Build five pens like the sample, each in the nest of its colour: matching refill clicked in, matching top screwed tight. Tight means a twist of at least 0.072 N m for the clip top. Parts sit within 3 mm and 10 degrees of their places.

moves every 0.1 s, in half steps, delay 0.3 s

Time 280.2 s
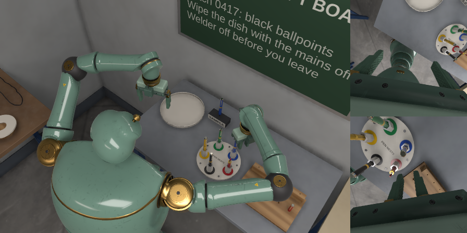C552 R565788426500600500590500543024e573733356 L471745455500600500593500463110e399700462

R564524420499440497500
R564524420499440497500
R565526423500438500500
R563528422500436500500
R566528421499432497500e482520451 Le500500500
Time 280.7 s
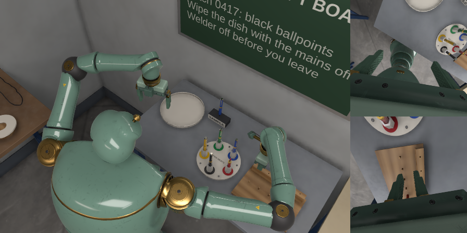C552 R582794405500600500554500584024e572740335 L471745455500600500593500463110e399700462

R563528422499428497500
R562528426501422498500
R559530427501416498500
R551526438499412497500
R538522454499414497500e492514489
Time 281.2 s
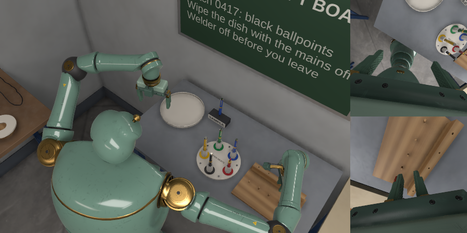C552 R599802385500600500495500600024e567744321 L471745455500600500593501463110e399700462

R525514472501426498500
R512508486501446498500
R503504495498472499500
hold
R500498500
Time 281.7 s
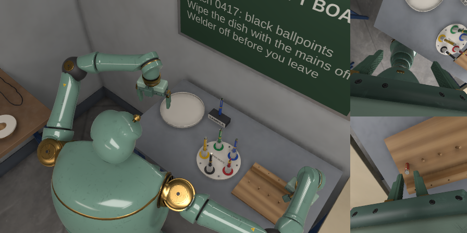C552 R610808372500600501430499571024e564747316 L471745455499600500593501463110e399700462

hold
R500502500
R498516499
R498532499
R500540500
R500538500
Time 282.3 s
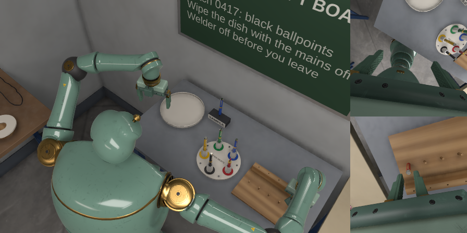C552 R610808372500600500424500565024e564747316 L471745455499600500593501463110e399700462

R500524500
hold
hold
R498498499500500500476
hold
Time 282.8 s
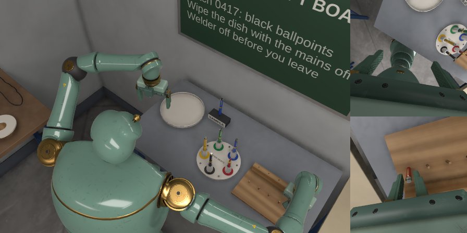C552 R610817372500600499424500565024e565747318 L471745455499600500593501463110e399700462

hold
hold
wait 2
R500474500
R494450504500494500500
R472440520500472500500e496502494
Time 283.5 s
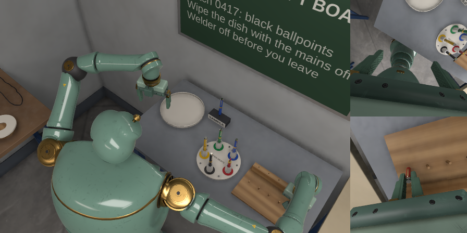C552 R610817372500600499424500565013e565747318 L471745455499600500593501463110e399700462

R449442539500452500500e500502500
R434448552500452500500e504500506
R424456558499458502500
R420460561499464502500
R420462563499466502500
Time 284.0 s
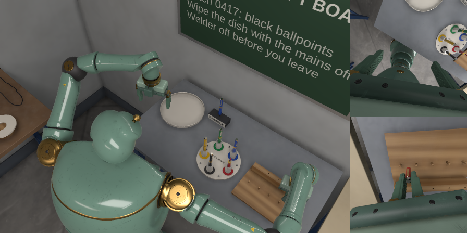C552 R603805377501600500411501546013e564747316 L471745455499600500593501463110e399700462

R420466563499468502500
R419466565502470501500
R419466565502470501500
R417468564499470502500
R417472564499468502500
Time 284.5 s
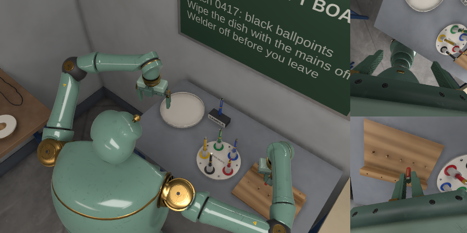C552 R583795394501600500401501517013e567744322 L471745455499600500593501463110e399700462

R417474564502466501500
R419476565502462501500e515470572
R423482560499458502500e511468577
R439496546499456502500e505478561
R461508530502460501500e504490538
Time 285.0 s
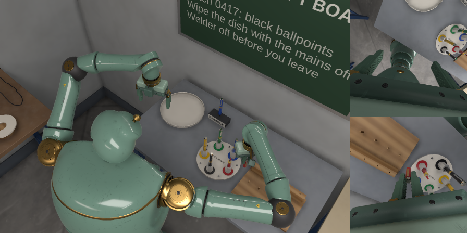C552 R562787411501600500401501488013e572739337 L471745455499600500593501463110e399700462

R481506515502474501500
hold
R498500499
hold
hold
